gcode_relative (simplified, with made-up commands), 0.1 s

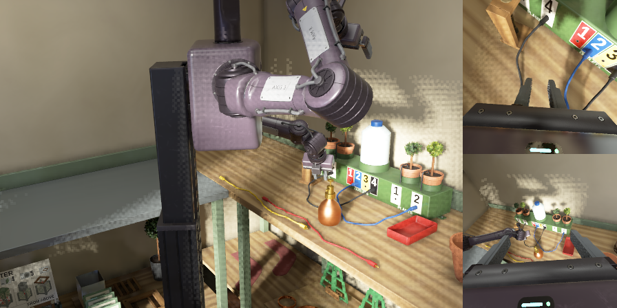R 363 -25 622, 43 75 -50, 83 -55 -11, 110. L 398 422 93, 22 53 -82, 92 -39 0, 28. Base. Camera 49 -1255 758, 0 95 -32, 100 -1 -4

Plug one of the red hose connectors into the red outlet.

T1 G91 G1 X0.0 Y-0.3 Z0.0
T2 G91 G1 X-15.4 Y-4.3 Z-0.7 A0.2 B-0.2 C4.0 S28.3
